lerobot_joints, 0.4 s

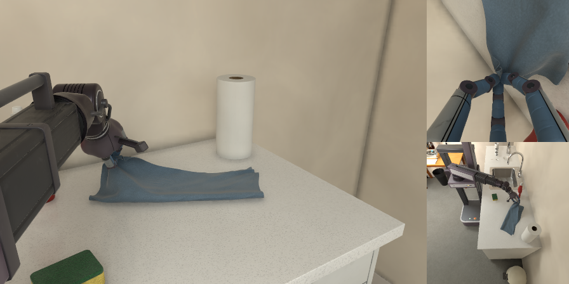R joints -63 99 97 -1 -44 -131, 424 723 1005, 34 64 -69, -88 -6 -48, 0, tips 0 -5 148, 8 7 148, -5 3 148. Torso joints 695. Camera 250 -27 1330, 48 80 -37, 86 -51 1
{"j1.pos": -62.8, "j2.pos": 98.9, "j3.pos": 97.0, "j4.pos": -0.7, "j5.pos": -43.7, "j6.pos": -130.6, "grip.pos": 0, "thumb_x.pos": 0.0, "thumb_y.pos": -4.9, "thumb_z.pos": 147.7, "index_x.pos": 8.2, "index_y.pos": 7.2, "index_z.pos": 147.9, "middle_x.pos": -4.9, "middle_y.pos": 3.4, "middle_z.pos": 148.1, "t1.pos": 695.0}

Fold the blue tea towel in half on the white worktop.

{"j1.pos": -63.4, "j2.pos": 106.6, "j3.pos": 104.6, "j4.pos": -1.0, "j5.pos": -50.5, "j6.pos": -135.7, "grip.pos": 36, "thumb_x.pos": 0.0, "thumb_y.pos": 28.2, "thumb_z.pos": 122.1, "index_x.pos": -29.8, "index_y.pos": -17.6, "index_z.pos": 110.1, "middle_x.pos": 33.2, "middle_y.pos": -19.7, "middle_z.pos": 107.5, "t1.pos": 694.1}
